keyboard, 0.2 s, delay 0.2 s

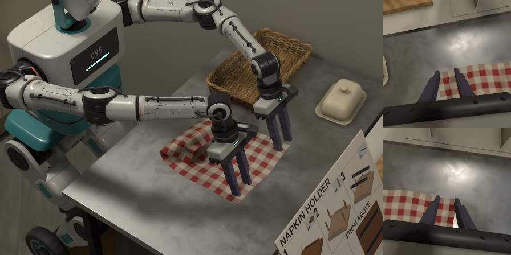R 117 1310 1134, 25 95 -20, -61 0 -79, 41. L 248 1310 1303, 25 95 -20, -62 0 -79, 41. Base. Camera 1355, -1 69 72, 100 1 0

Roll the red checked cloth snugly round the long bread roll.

-
